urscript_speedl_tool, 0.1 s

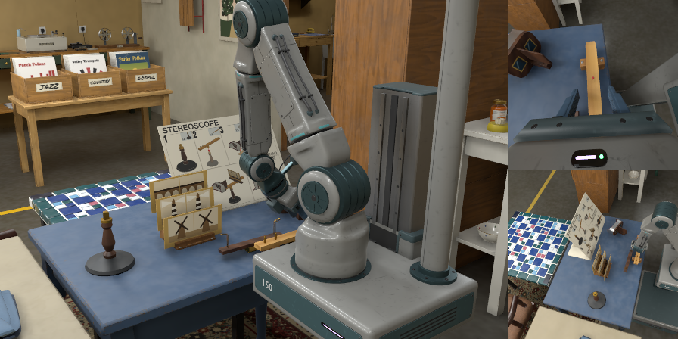R 123 557 1341, 53 76 37, 58 0 -81, 54. Base. Camera 644, 0 30 95, 100 0 0

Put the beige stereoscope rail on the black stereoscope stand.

speedl(in_tool([-0.034, -0.006, 0.077, 0.00, 0.00, 0.00]), a=5)
rq_move(129)
set_base([0.000, 0.000, 0.00])
